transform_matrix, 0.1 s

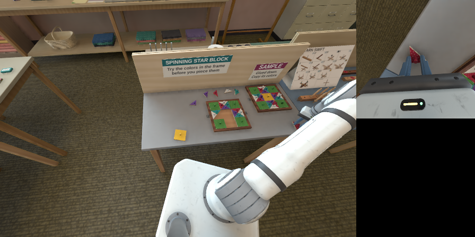R 574 -439 22, 0 0 -100, 46 89 0, 22. Base. Camera -9 168 736, 52 14 -84, 25 -97 0
matrix: -0.889 0.458 0.004 0.574 0.458 0.889 0.001 -0.439 -0.003 0.003 -1.000 0.022; gripper: 0.022
base: 0.000 0.000 0.000

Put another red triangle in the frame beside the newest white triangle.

gripper: 0.000
base: 0.000 0.000 0.001
